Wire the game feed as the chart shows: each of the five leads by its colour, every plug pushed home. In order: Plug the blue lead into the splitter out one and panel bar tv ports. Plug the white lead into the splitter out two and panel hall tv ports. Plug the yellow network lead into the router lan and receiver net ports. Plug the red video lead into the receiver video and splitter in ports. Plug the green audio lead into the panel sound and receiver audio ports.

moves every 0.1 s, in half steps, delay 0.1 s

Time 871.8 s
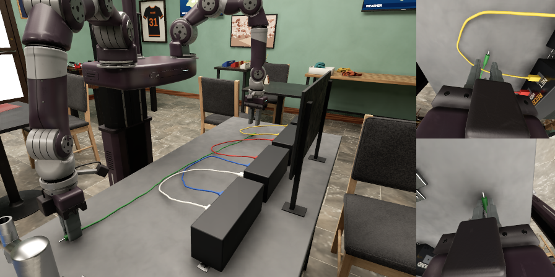C522 R422612361500600500422500562011e423490389 L554599527500600500579500438025e542472530

R498496501
R498490501
R496482501
R496474500
R494462496 L497498499
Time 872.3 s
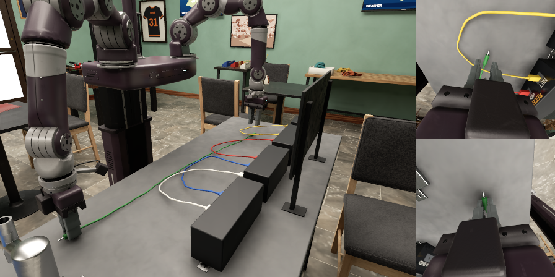C522 R422611361500600500422500562011e423488389 L554599527500600500579500438025e542472530

R494450496 L494498496
R491442493 L490500491500502500500
R487438488 L485500484500504500500
R484436480 L481498477500506500500
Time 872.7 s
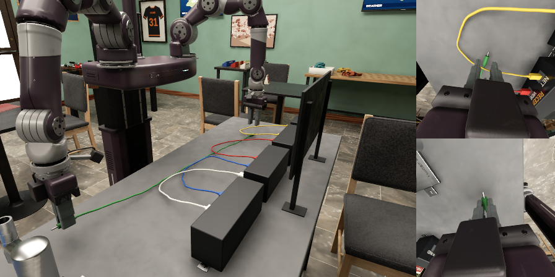C522 R420601360500600500422500562011e422480391 L553599525500600500578500438025e542472528

R480436475 L476498471499506498500
R477442472 L475500469500506500500
R475450473 L475500469500508500500
R479462478 L480498475500506500500
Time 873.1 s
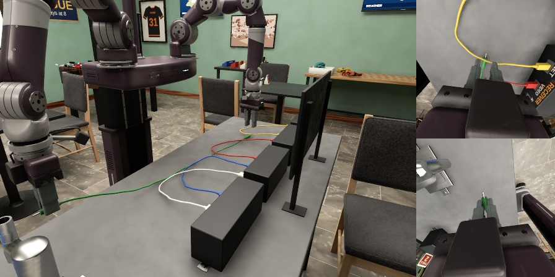C522 R416588354500600500422500562011e419472393 L549599519500600500576500434025e540472522

R486474486 L487498483500504500500
R493484494 L495498491
R497492499
hold
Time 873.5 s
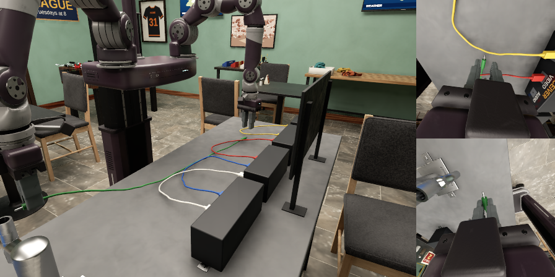C522 R413582350500600500422500562011e418469394 L545599515500600500573500432025e538472518

hold
hold
L495504498
L489510493
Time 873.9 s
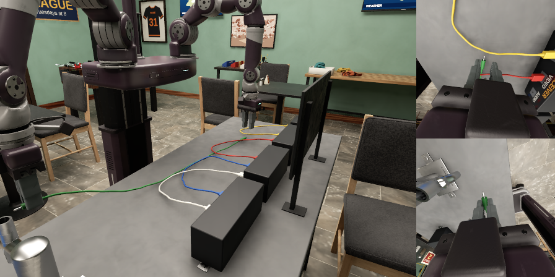C522 R413582350500600500422500562011e417469394 L546599515500600500573500432025e538472518

L480520486500498500500
L475528479
L476534481
L482536486
